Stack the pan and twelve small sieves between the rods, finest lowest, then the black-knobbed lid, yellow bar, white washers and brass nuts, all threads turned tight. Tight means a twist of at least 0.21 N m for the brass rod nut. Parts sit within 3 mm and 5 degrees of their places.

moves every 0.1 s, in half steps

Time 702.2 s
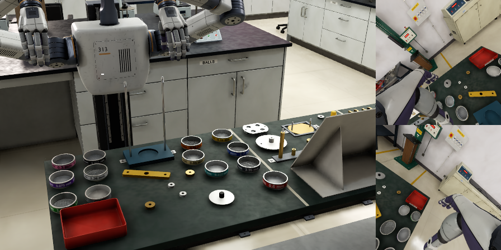C526 R392587552500600500531500405096t515488623i521606624m504606625r487607622l472604602e317582596 L482593581500600500469500595096t515512623i521394624m504394625r487393622l472396602e538574651

hold
B500505500
B500518500
B499530500
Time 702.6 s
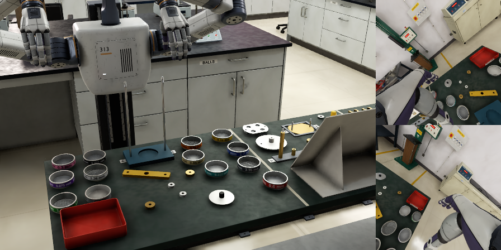C526 R395588553501600500531500405096t515488623i521606624m504606625r487607622l472604602e319582597 L485593582501600500469500595096t515512623i521394624m504394625r487393622l472396602e541574651

B499533500
B500524500
hold
hold
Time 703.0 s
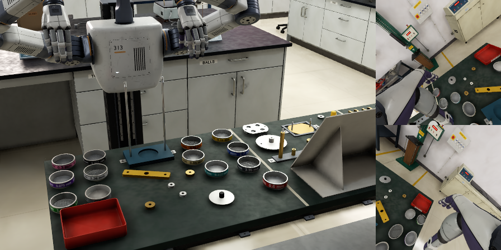C526 R406587557499600500532500405096t515488623i521606624m504606625r487607622l472604602e329582600 L496594586499600500469500595096t515512623i521394624m504394625r487393622l472396602e551574655

hold
hold
hold
hold
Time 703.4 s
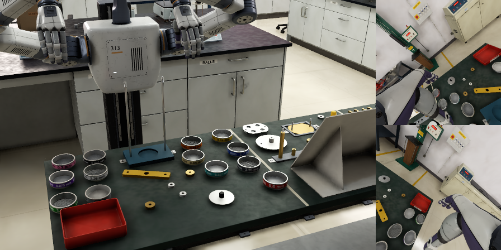C526 R404587557500600500531500405096t515488623i521606624m504606625r487607622l472604602e328582600 L494593585500600500469500595096t515512623i521394624m504394625r487393622l472396602e550574655

hold
hold
hold
hold
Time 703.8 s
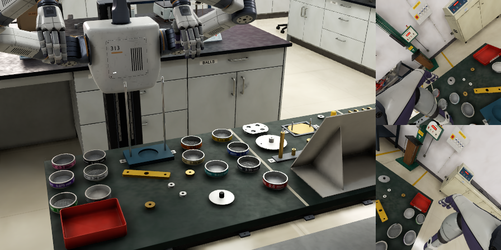C526 R404587556500600500531500405096t515488623i521606624m504606625r487607622l472604602e328582600 L493593585500600500469500595096t515512623i521394624m504394625r487393622l472396602e550574655

hold
Rr500499500
Ri501500500m501500500r500482501l500495503
Ri502500500r501452490l503467506
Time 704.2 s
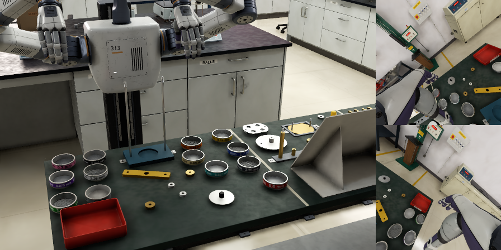C526 R404587557500600500531500405096t515488623i522605624m504606625r488595623l472601604e328582600 L494593585500600500469500595096t515512623i521394624m504394625r487393622l472396602e550574655

Ri502500500m502500500r502438461l507440489
Rr502457449l507443460
Rr501483462l502471455
Rr501498481l500496472
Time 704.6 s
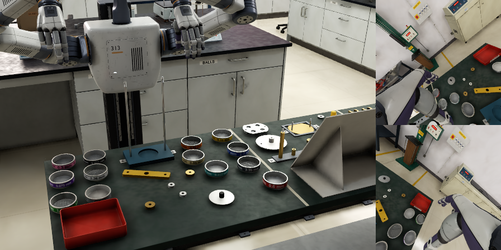C526 R404587557500600500531500405096t515488623i523606624m506606625r490540572l478538566e328582600 L494593585500600500469500595096t515512623i521394624m504394625r487393622l472396602e550574655

Rl500502489
Rr500500496
Rl501500497 Lr500501500
Li501500500m501500500r500518501l500505503
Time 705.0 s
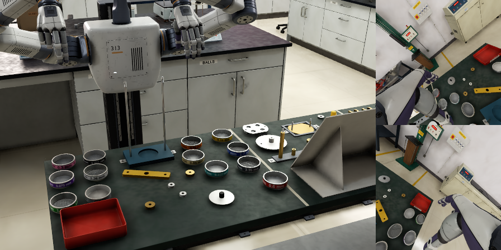C526 R404587557500600500531500405096t515488623i523606624m506606625r490540567l478539560e328582600 L494593585500600500469500595096t515512623i521394624m504394625r487394622l472396602e550574655

Li502500500r500547490l503533506
Li502500500m502500500r502562461l507560489
Lr503543450l507557460
Lr502517458l502529455
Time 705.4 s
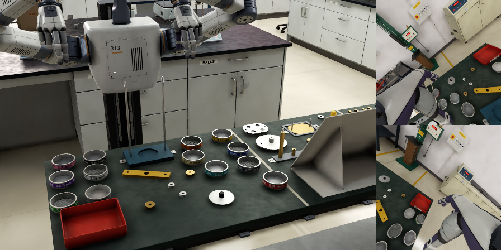C526 R404587557500600500531500405096t515488623i523606624m506606625r490540567l479539560e328582600 L494593585500600500469500595096t515512623i523394624m506394625r490459578l478462579e550574655

Lr501502481l501505470
hold
Lr500500498l500499496
L497502501l501500498
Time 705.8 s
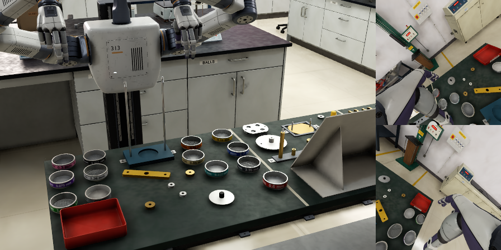C526 R404587557500600500531500405096t515488623i523606624m506606625r490540567l479539560e328582600 L494593585500600500469500595096t515512623i523394624m506394625r490460567l478461560e550574655

L495506502502500505500r500500499
L491510505503502512500
L486516506506502519500e511512505
L480522510508504524500e512512508
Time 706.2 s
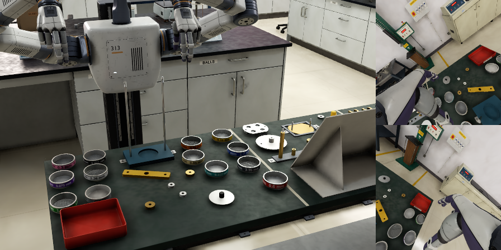C526 R404587557500600500531500405096t515488623i523606624m506606625r490540567l479539560e328582600 L491596586490599503470494595096t515512623i523394624m506394625r490460566l479461560e551576655

L471526515511504532500e515518510
L466526519514502540500e520526510
L462524524516500545500e523530511
L458518526518500554500e525532517
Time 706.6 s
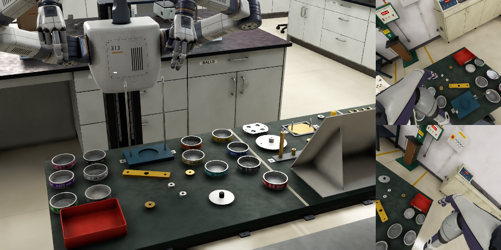C526 R404587556500600500531500405096t515488623i523606624m506606625r490540567l479539560e328582600 L482601591462592513476477594096t515512623i523394624m506394625r490460566l479461560e555581657

L454512531522498560500e526536519
L452502534526494566500e527540522
L454490535530490570500e528542525
L458476535536486576500e530546530
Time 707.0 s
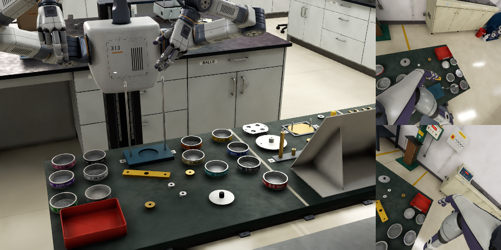C526 R404587557500600500531500405096t515488623i523606624m506606625r490540567l479539560e328582600 L471599599423559525489450586096t515512623i523394624m506394625r490460566l479461560e560589662

L467464531539482579500e528546534
L479452525544480584500e527546540
L495440515551476587500e525546544
L513434502557472588500e525548548
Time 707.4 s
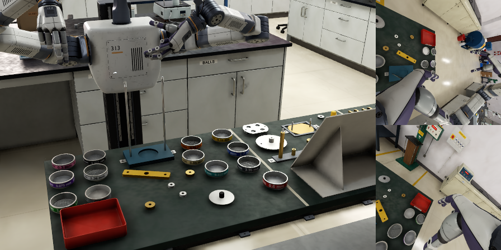C526 R404587557500600500531500405096t515488623i523606624m506606625r490540567l479539560e328583600 L466586603402496520516425564096t515512623i523394624m506394625r490460566l479461560e566598669

L532432489561468590500e522546551
L554438475564466592500e518544554
L576450464570466590500e517544557
L596468454576464591500e511536559
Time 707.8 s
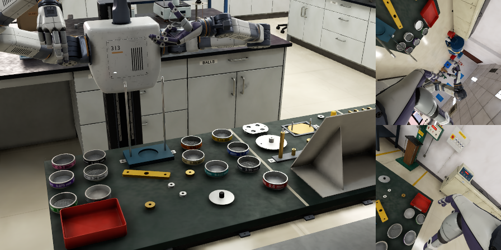C526 R404587557500600500531500405096t515488623i523606624m506606625r490540567l479539560e328582600 L480572596425437479555424535096t515512623i523394624m506394625r490460566l479461560e570607681

L610492447578464591500e510532565
L622518446579462590500
L627546449580462586500
L627576460583462585500
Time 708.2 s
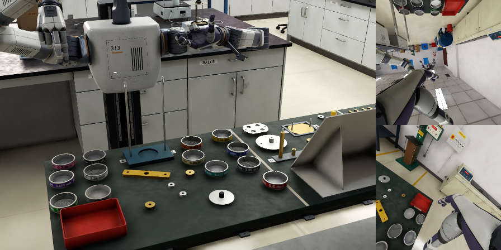C526 R404587557500600500531500405096t515488623i523606624m506606625r490540567l479539560e328582600 L508577582484435426588456518096t515512623i523394624m506394625r490460566l479461560e572613694

L621600472582464582500
L608618488579464579500
L597632507580464577500
L580642528580464573500
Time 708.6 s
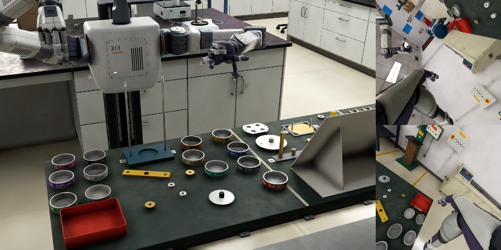C526 R404587556500600500531500405096t515488623i523606624m506606625r490540567l479539560e328582600 L532605581529493405595498530096t515512623i523394624m506394625r490460566l479461560e571615708

L562642546576466568500
L544640560573466565500
L529632572571468559500
L513620582568470553500
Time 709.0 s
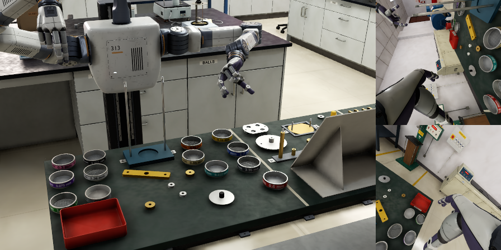C526 R404587557500600500531500405096t515488623i523606624m506606625r490540567l479539560e328582600 L541637595539555426581516556096t515512623i523394624m506394625r490460566l479461560e568614719

L500604587563472549500e485486539
L490590589559474547500e485482535
Re502498501 L485574586553478542500e488482530
L481560580548480534500e489486528
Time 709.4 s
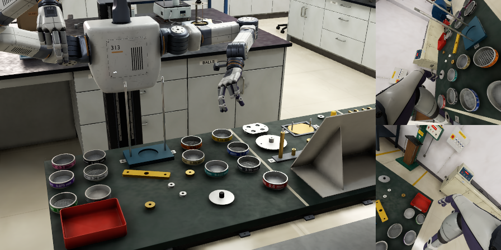C526 R404587557500600500531500405096t515488623i523606624m506606625r490540567l479539560e328582600 L538656615525589463564513575096t515512623i523394624m506394625r490460566l479461560e565610727

L480546573543482530500e489486517
L480534564537486525500
L480526555530488521500
L483518543523492516500
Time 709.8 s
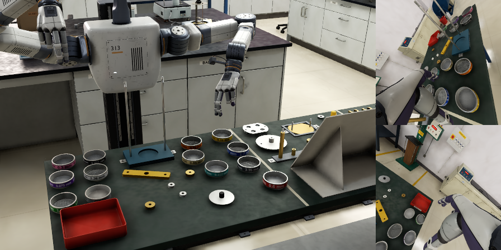C526 R404587557500600500531500405096t515488623i523606624m506606625r490540567l479539560e328582600 L533664629511599488555504584096t515512623i523394624m506394625r490460566l479461560e563608732

L490512531519494511500
L494506517512496508500
L496502507
hold
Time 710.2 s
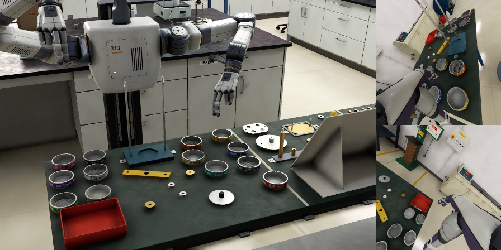C526 R404587556500600500531500405096t515488623i523606624m506606625r490540567l479539560e328582600 L531665632507600495553500585096t515512623i523394624m506394625r490460566l479461560e563607733

hold
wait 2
R504502500501500498500
R512506503505498494500
R522510506510498489500
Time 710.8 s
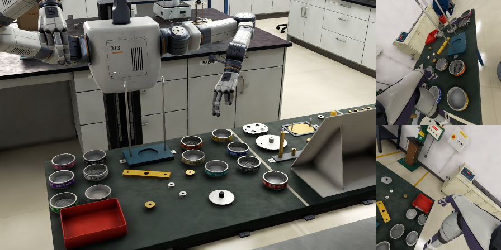C526 R406588557503600503532501405096t515488623i523606624m506606625r490540567l479539560e328583600 L532665632507600495553500585096t515512623i523394624m506394625r490460566l479461560e563607733

R530516508512498484500
R539520510517496479500
R548522515524496474500
R557522521531498468500
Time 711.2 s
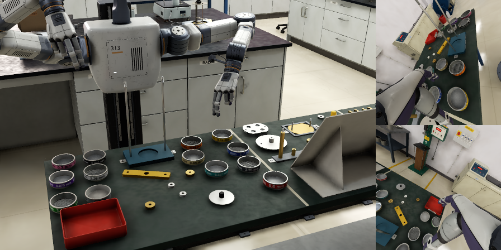C526 R415592560519597517535510407096t515488623i523606624m506606625r490540567l479539560e329585598 L531665632507600495553500585096t515512623i523394624m506394625r490460566l479461560e563607733

R564522524538500463500
R568520529545502458500
R571512532551504454500
R573504533560508451500
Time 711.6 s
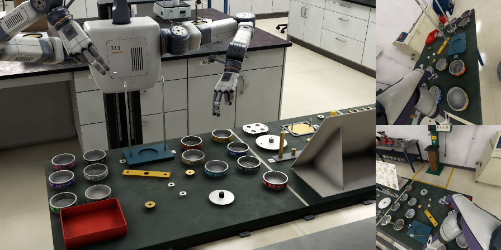C526 R431595568546575546539529413096t515488623i523606624m506606625r490540567l479539560e331592594 L532665632507600495553500585096t515512623i523394624m506394625r490460566l479461560e563607733

R573494533569510449500
R567484526578514449500
R562474515589518450500e507542486
R554464500600520451500
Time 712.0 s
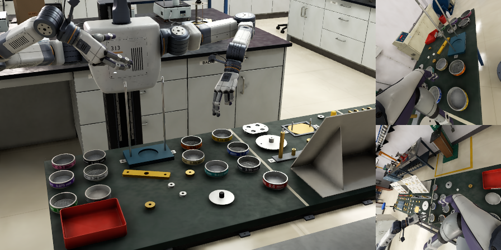C526 R446588574571519568547560435096t515488623i523606624m506606625r490540567l479539560e332600591 L532665632507600495553500585096t515512623i523394624m506394625r490460566l479461560e563607733

R543458481608524453500
R531460455618526455500
R517470428626526457500
R505488402634526459500
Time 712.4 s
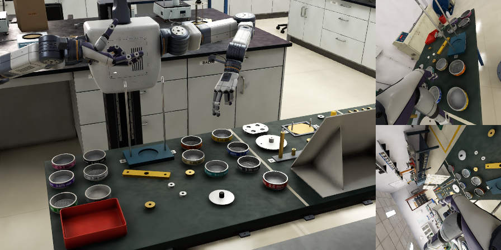C526 R452578562575445536562577488096t515488623i523606624m506606625r490540567l479539560e334612589 L532665632507600495553500585096t515512623i523394624m506394625r490460566l479461560e563607733

R493512378640526459500
R482542364645524462500
R477570364648520466500
R485584386646516469500
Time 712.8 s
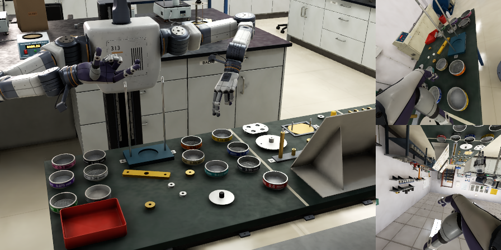C526 R448587531557433452581539543096t515488623i523606624m506606625r490540567l479539560e334625589 L531665632507600495553500585096t515512623i523394624m506394625r490460566l479461560e563607733

R499590415645512473500
R510596443643508476500
R513614464642508478500
R510630485642512483500
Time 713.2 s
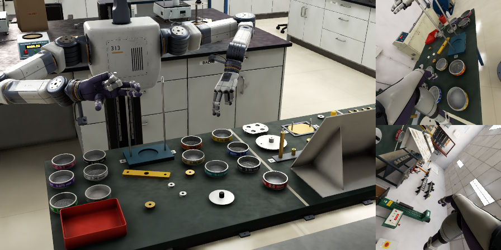C526 R450612518546502411586473544096t515488623i523606624m506606625r490540567l479539560e335627589 L532665632507600495553500585096t515512623i523394624m506394625r490460566l479461560e563607733

R502638501635520488500e504488495
R484630501614530500500e506500496
R466614497581532517500e506500496
R447596490559534529500e504496497
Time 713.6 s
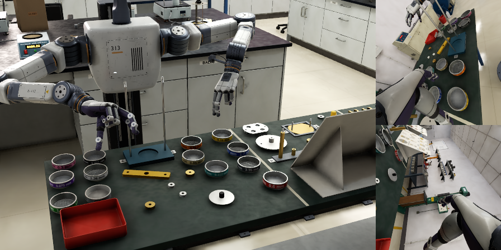C526 R444641518526565429592460497096t515488623i523606624m506606625r490540567l479539560e336626588 L532665632507600495553500585096t515512623i523394624m506394625r490460566l479461560e563607733

R440582495548532534500e504498497
R437574505543530535500e504496497
R437568516543526535500e504496497
R435562524541524534500e504496497
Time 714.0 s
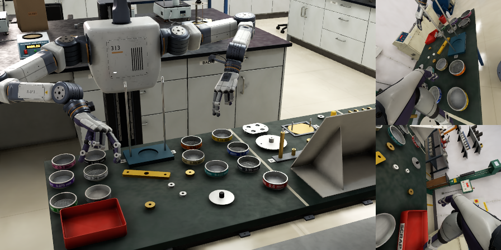C526 R429657521494587451594489469096t515488623i523606624m506606625r490540567l479539560e336625588 L532665632507600495553500585096t515512623i523394624m506394625r490460566l479461560e563607733

R438554532540522533500e504498497
R440544537538520532500e506500496
R442534541536516531500
R452528543537510525500
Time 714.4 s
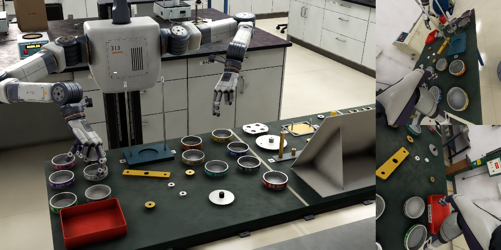C526 R416667530469593478589519458096t515488623i523606624m506606625r490540567l479539560e337625587 L532665632507600495553500585096t515512623i523394624m506394625r490460566l479461560e563607733

R475520537535498510500
R506506519525486490500
R527496504516480477500
R531492495509482473500
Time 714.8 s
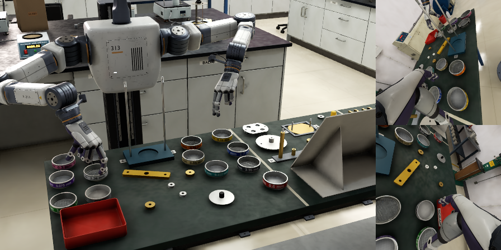C526 R418668534478597491594518471096t515488623i523606624m506606625r490540567l479539560e337626587 L532665632507600495553500585096t515512623i523394624m506394625r490460566l479461560e563607733

R528490493504486473500
R524488492501488476500
R517490493501492480500
R514490494501494485500
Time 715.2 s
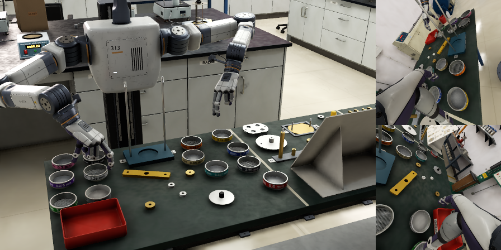C526 R423666533495600492598503478096t515488623i523606624m506606625r490540567l479539560e337628588 L531665632507600495553500585096t515512623i523394624m506394625r490460566l479461560e563607733

R509494495500496491500
R505496498498498495500
hold
R500500500
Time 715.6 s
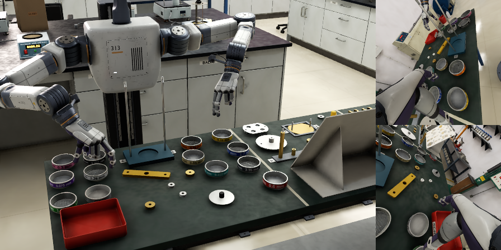C526 R424665532498600491598500480096t515488623i523606624m506606625r490540567l479539560e337629588 L532665632507600495553500585096t515512623i523394624m506394625r490460566l479461560e563607733

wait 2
R500508500t500501500i500497501 L500506500t500499500i500503501
R500520500t500509502i500493502m500495500r500501498l500500499 L500518500t500491502i500507502m500505500r500500499l500499499
R500544500t500504501i500497501m500496500r500500499l501500500 L500542500t500496501i500503501m500504500r499500500l500499500
R500562500 L500562500r499500500
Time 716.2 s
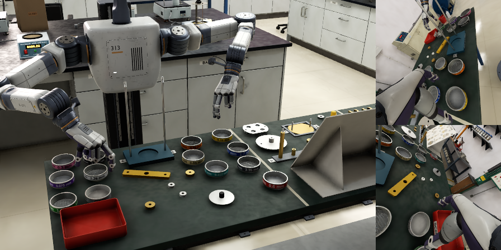C526 R424669532498600491598500480093t515494624i523601626m506603625r490540565l479539559e337631588 L532669632507600495553500585093t515506624i523399626m506397625r490460566l479461559e563607732

R500564500r500500501l500500501 L500564500r500500501l500500501
R500552500 L500552500
R500528500 L499530502t500501500
R500508500
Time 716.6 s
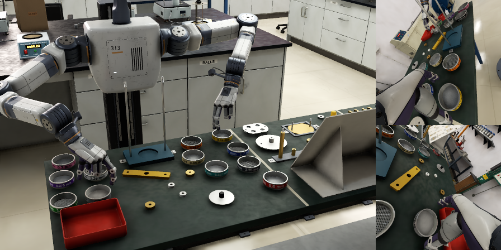C526 R424680532498600491598500480095t515492624i523602625m506602625r490540566l478539560e337635589 L531680632507600495553500585096t515508624i523398625m506398625r490460567l479461560e564608729

Lr500500499
hold
R500502500
R499516502e497498501
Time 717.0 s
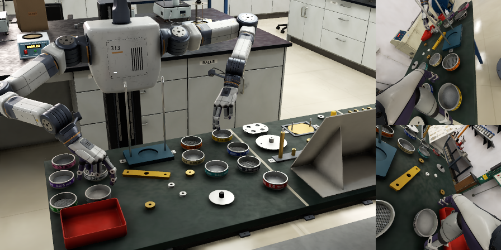C526 R424680532498600491598500480095t515492624i523602625m506602625r490540566l478539560e337635589 L531680633507600495553500585096t515509624i523398625m506398625r490460566l479461560e564608729

R497532501
R497546501
R500552500t500507500i500495500m500494500
R500546500t500512500i500489500m500488500
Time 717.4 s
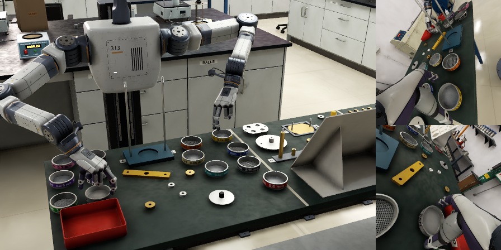C526 R424690532498600491598500480087t515496624i523598626m506599625r490540566l478539560e337638590 L531680633507600495553500585096t515509624i523398625m506398625r490460566l479461560e564608729

R500532500t500507500i500489500m500489500
R499516502t500506501i500499500m500497500r500500499l501500499
Rt500514501i500496501m500495500r500500497l501500497
R498502499t501524500i500492501m500492500
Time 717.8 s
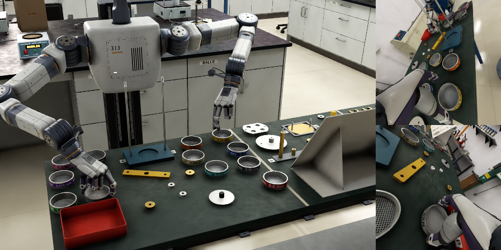C526 R424693533498600491598500479075t515503625i523593626m506593625r490540564l479539558e337639590 L531680633507600495553500585096t515509624i523398625m506398625r490460566l479461560e564608729

Ri500490500m500490499r500500497l501500497
Ri499490500m500489499r500500497l501500498
Rl501500498
R500496500r500500497l500500498
R500476500l500500498
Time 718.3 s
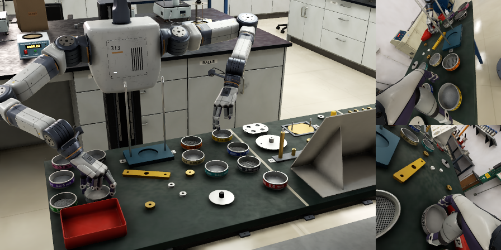C526 R424693532498600491598500480073t516504625i524592626m506593625r490540561l479540555e338639590 L532680633507600495553500585096t515509624i523398625m506398625r490460566l479461560e564608729

R504448500r500501497l500500498
R521422499500506500500
R546406498500514500500t500521499r500501498l500501498
R579408498500526500500e549462464
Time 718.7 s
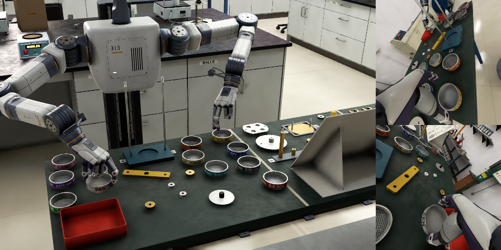C526 R428679532498600491597500475073t516504625i524592626m506593625r490541558l479540553e339635588 L531680633507600495553500585096t515509624i523398625m506398625r490460566l479461560e564608729

R605414496500536500500e573460456
R620428496500540500500r500501499l500501499e594466454
R626436497500542500500e610468458
R627442500500544500500e620464465
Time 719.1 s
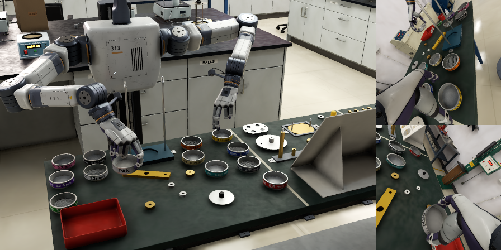C526 R452663531495600493586500449073t515504625i523592626m506593625r490541557l478541551e358627579 L532680633507600495553500585096t515509624i523398625m506398625r490460566l479461560e564608729

R627444504500544500500i499490501r499501499
R618444522500546500500
R601444543498546499500
R568446571498542499500
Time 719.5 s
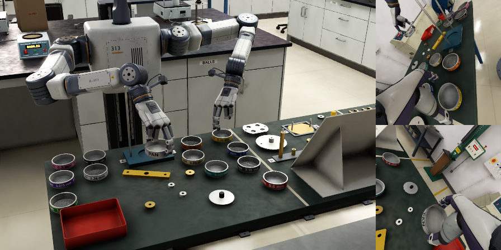C526 R476651536493600495565501424073t515504625i523592626m506593625r490542556l478541551e383619575 L532680632507600495553500585096t515509624i523398625m506398625r490460566l479461560e564608729

R536450595500538500500
R499458615500532500500e517470502
R472466626500524500500e494476499
R450478629500518500500e483486498
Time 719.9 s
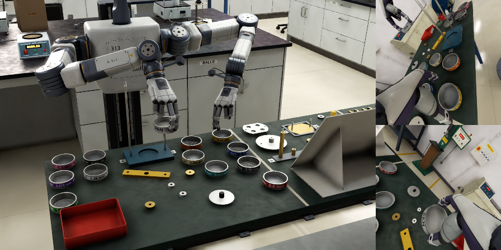C526 R478642559493600495546499411073t515504625i523592626m506593625r490542556l478541551e389613575 L532680633507600495553500585096t515509624i523398625m506398625r490460566l479461560e564608729

R439490628502514501500e476466499
R438514626502510501500e472438502
R442540619504510502500e477420506
R449574600504510502500e493456505
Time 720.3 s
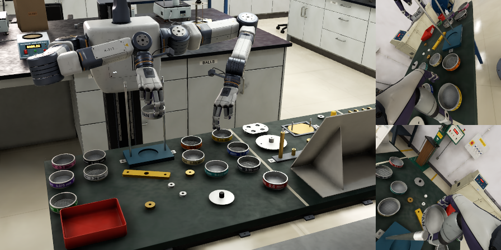C526 R466644585493600495537498407073t515504625i523592626m506593625r490542556l478541551e384603576 L531680633507600495553500585096t515509624i523398625m506398625r490460566l479461560e564608729

R458602577504508502500e509514500
R472622553e514556494
R482622531504502502500e517566497
R492598516e512554499 Le500504500
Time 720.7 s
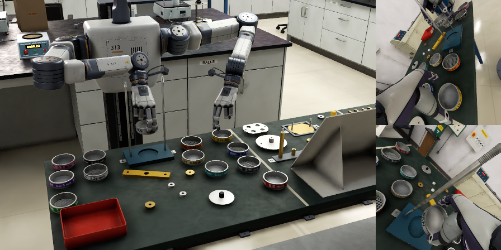C526 R460667597493600497534499406073t515504625i523592626m506593625r490542556l478541551e386610575 L531680632507600495553500585096t515509624i523398625m506398625r490460566l479461560e564608729

R496568507
R499534502
hold
hold
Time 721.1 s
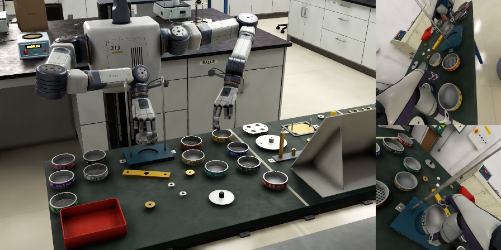C526 R459677598492600497533500406073t515504625i523592626m506593625r490542556l478541551e387616575 L531680633507600495553500585096t515509624i523398625m506398625r490460566l479461560e564608729

hold
R500514500
R503530499
R503544499
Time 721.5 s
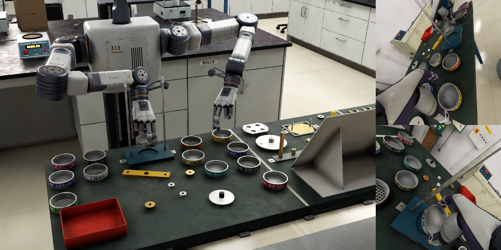C526 R459680598492600497534500406073t515504625i523592626m506593625r490542556l478541551e387618575 L531680633507600495553500585096t515509624i523398625m506398625r490460566l479461560e564608729

R503546499
R499538502
R499522502e504510502
R500514500e504504502
